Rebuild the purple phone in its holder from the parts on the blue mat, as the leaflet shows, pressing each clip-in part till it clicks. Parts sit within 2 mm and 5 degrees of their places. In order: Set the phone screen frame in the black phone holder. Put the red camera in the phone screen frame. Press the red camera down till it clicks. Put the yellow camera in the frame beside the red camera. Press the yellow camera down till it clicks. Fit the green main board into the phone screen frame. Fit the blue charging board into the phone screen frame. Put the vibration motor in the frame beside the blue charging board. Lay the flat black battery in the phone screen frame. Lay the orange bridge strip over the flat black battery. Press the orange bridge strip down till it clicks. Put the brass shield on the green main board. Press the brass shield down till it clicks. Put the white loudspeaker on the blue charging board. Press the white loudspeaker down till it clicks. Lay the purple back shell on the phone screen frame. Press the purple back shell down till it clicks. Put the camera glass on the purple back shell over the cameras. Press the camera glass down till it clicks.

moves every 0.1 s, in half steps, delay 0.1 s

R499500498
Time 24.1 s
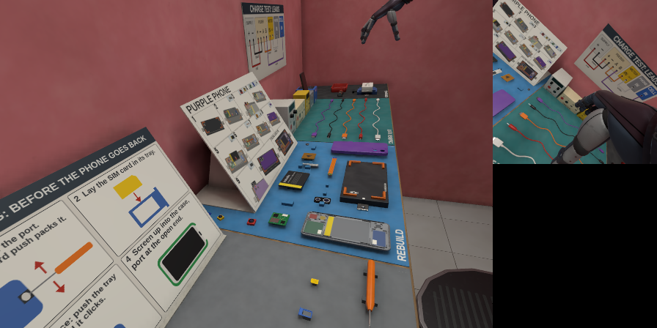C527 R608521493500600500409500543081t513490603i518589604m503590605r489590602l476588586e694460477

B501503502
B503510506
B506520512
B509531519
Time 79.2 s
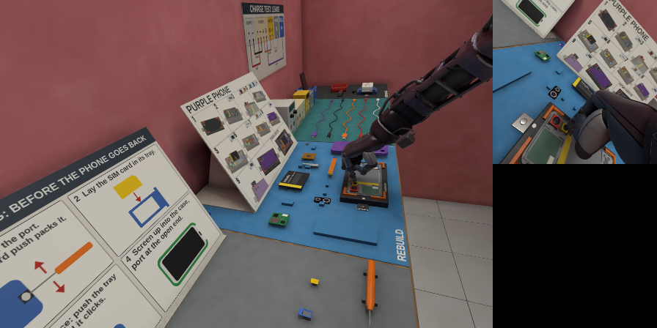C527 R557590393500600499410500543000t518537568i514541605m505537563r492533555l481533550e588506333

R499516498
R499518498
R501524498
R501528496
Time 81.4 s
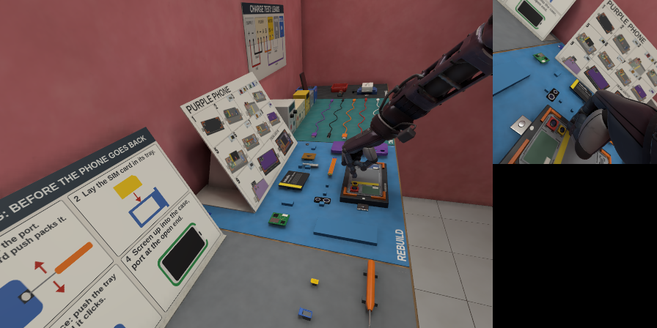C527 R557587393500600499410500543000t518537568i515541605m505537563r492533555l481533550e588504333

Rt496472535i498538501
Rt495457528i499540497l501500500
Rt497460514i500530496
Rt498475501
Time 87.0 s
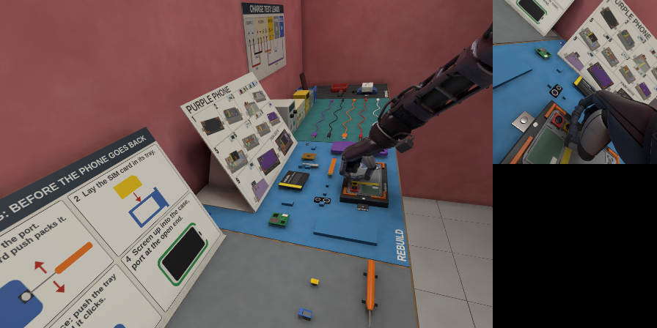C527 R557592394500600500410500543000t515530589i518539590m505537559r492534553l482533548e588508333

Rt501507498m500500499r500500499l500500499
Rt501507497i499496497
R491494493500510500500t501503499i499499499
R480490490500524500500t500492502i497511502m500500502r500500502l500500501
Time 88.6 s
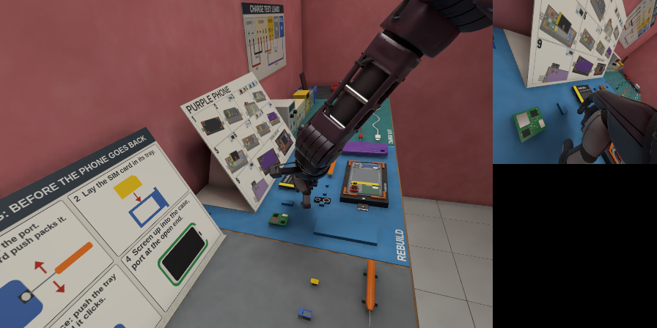C527 R519591377500600500500500600030t513510591i513568592m505536562r492534555l482532550e561496337

R447516475500550500500
R466516482501540498500
R484510489501524498500
R495504495500510500500
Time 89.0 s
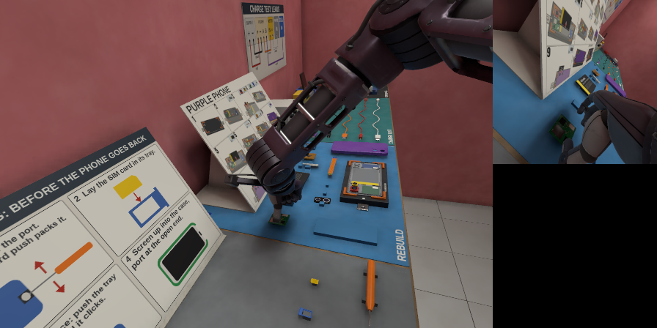C527 R507594372500600500537500593030t513510591i513568592m505536562r492534555l482532550e549506338

hold
hold
hold
hold
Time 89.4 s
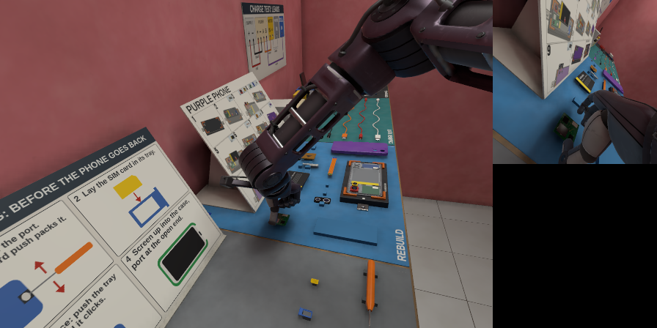C527 R507594371500600500539500592030t513510591i513568592m505536562r492534555l482532550e548506338

hold
R500500500
R502500501
hold
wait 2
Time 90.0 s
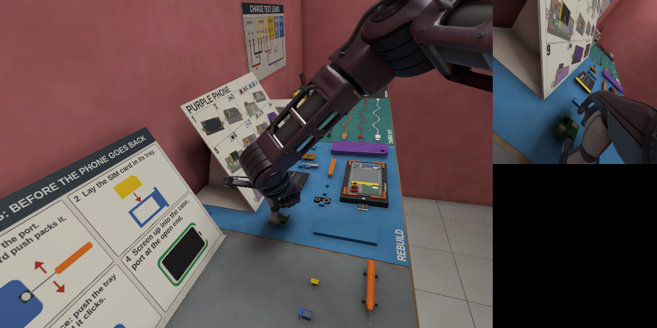C527 R507595372500600500539500592030t513510591i513568592m505536562r492534555l482532550e548506338

R501508498
R501516498502500499500
R501520498
R499516498
hold
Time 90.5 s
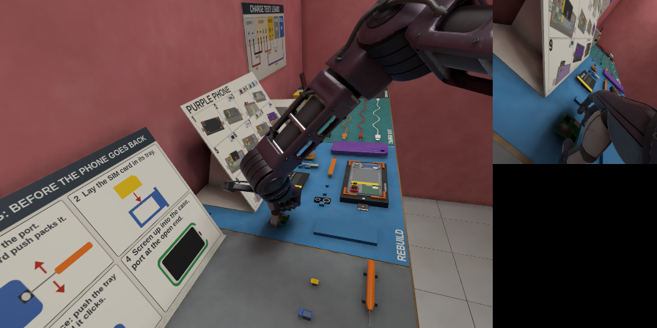C527 R508598372500600501539499592030t513510591i513568592m505536562r492534555l482532550e546507338

R501502496
hold
hold
hold
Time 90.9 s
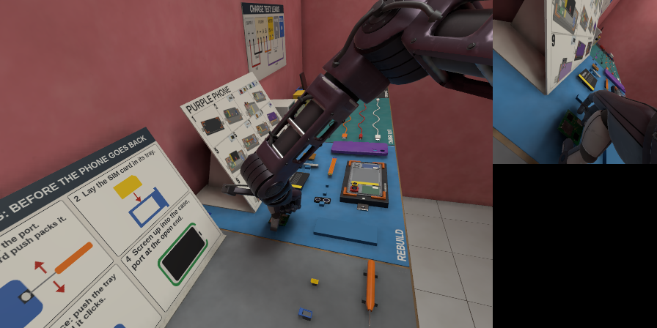C527 R508599372500600501539499592030t513510591i513568592m505536562r492534555l482532550e546508338

Rt501505500i501495500
hold
Rt500505500i501495500
Rt500503500i501495500
Rt500502500i500495500
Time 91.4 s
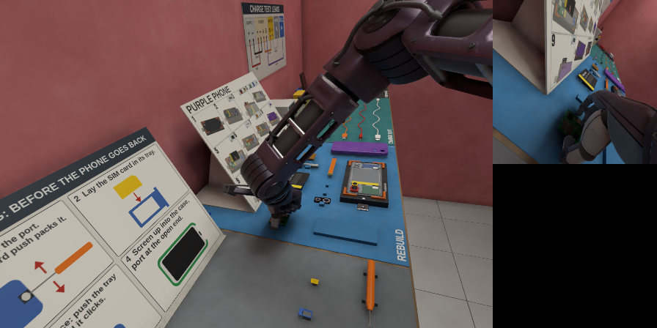C527 R508599372500600501539499592023t514515591i514563592m505536562r492534555l482532550e546508338

Rt500500499i500499500
Ri500498498m500500499r500500499
Rt500502499i501496498m500500497r500500497l501501498
R499496498
R499490498t500504500i500496500m500500497
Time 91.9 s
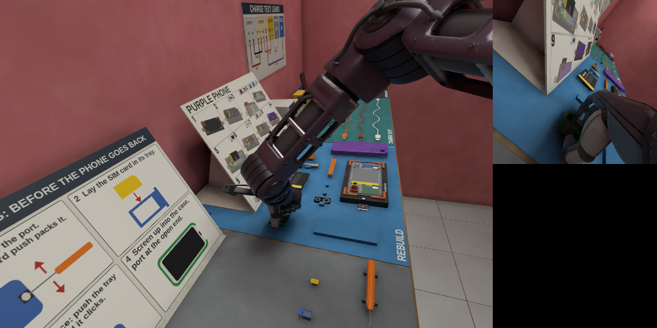C527 R508598372500600501539499592021t514515590i514561591m505537560r492534554l482533549e546508338

R501480498t500504499i500495499m500500497r500500498l500500498
R501472498r500500498
R501474498t500504499i501494499m500500497r500500498l500500498
Rr500500498l500500498
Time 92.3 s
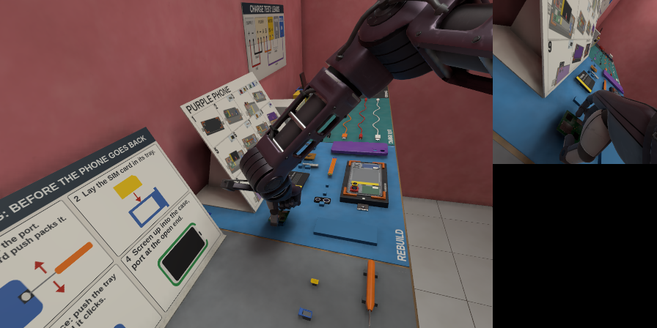C527 R508594372500600501539499592021t514516591i514561592m505537557r492534551l482533546e548505338

hold
Ri501494498m500501498r499501498l500501499
hold
R502496499
R516486502
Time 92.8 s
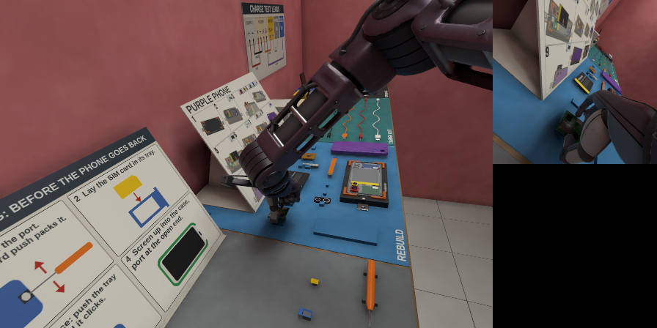C527 R508594372500600501539499592021t514516591i514561592m505538554r491535549l482534544e549505338

R535478508501500502500
R563476513503502503500
R584480517503502503500
R596484521503500503500e562462493
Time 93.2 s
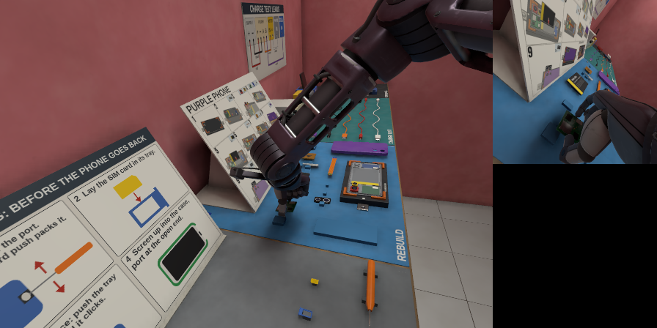C527 R514590373499600502540499592021t514516591i514561592m505538554r491535549l482534544e554501338

R601490524503500505500
R603494525
R603498525503502503500
R602500522
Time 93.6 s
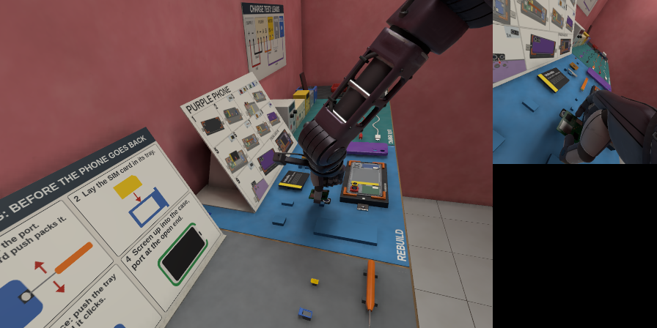C527 R534588379496600503540498592021t514516591i514561592m505538554r491535549l482534544e566493336

R602504522503500503500
R595508523503500503500
R586512520503500503500
R562518515
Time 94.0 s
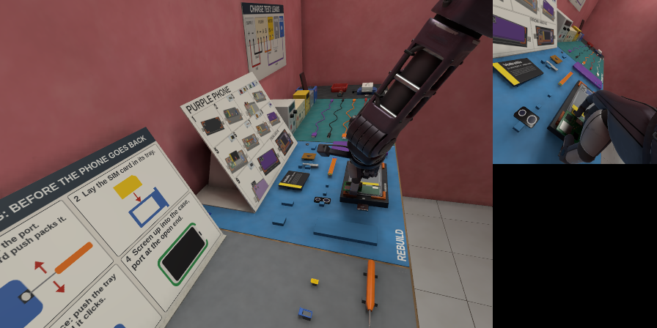C527 R555589384494600506540497592021t514516591i514561592m505538554r491535549l482534544e576491334

R541520509501500502500
R517512505
hold
hold
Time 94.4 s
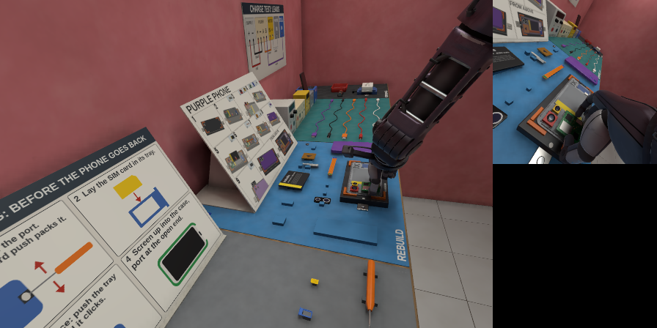C527 R564593387492599506540497592021t514516591i514561592m505538554r491535549l482534544e581493333

R499498498
hold
R499502498
R499506498502500499500
R499506496
